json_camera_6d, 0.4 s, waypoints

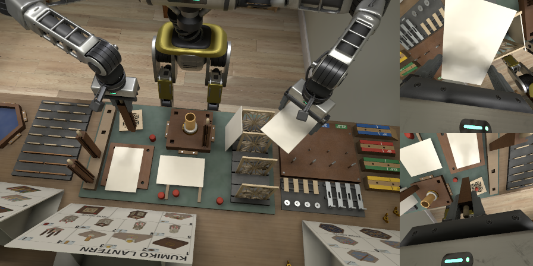R -225 -77 802, -3 44 90, -100 -10 1, 24. L 289 -44 801, -3 45 89, -69 -66 31, 103. Base. Camera 1746, 3 -45 -89
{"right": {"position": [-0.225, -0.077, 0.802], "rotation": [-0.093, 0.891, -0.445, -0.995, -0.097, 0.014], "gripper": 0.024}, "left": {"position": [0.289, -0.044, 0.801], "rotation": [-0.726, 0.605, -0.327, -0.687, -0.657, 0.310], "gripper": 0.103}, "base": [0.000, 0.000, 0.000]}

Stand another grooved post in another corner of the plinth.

{"right": {"position": [-0.121, -0.057, 0.811], "rotation": [-0.083, 0.889, -0.451, -0.996, -0.086, 0.015], "gripper": 0.000}, "left": {"position": [0.289, -0.044, 0.801], "rotation": [-0.726, 0.605, -0.328, -0.687, -0.657, 0.309], "gripper": 0.092}, "base": [0.000, 0.000, 0.000]}
